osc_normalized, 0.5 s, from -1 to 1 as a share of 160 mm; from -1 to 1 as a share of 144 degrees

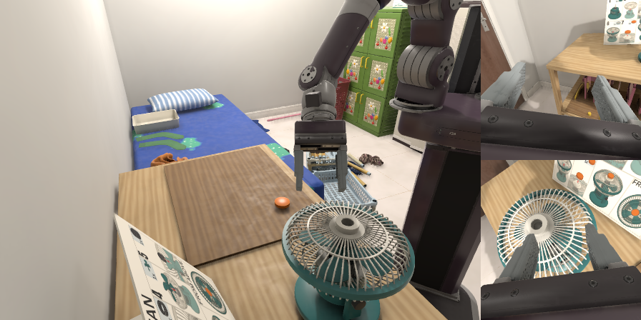R 518 -318 255, 69 28 -67, 36 -93 -2, 66. L 318 222 181, 97 -21 -7, -22 -93 -30, 94. Base. Camera 983 -205 564, -75 -46 -48, -50 87 -5

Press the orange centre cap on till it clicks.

[-0.560, -0.477, -0.182, 0.014, 0.001, -0.090, -0.41, -0.001, -0.002, 0.001, 0.000, 0.000, 0.000, -1.00, 0.000, 0.000, 0.000]
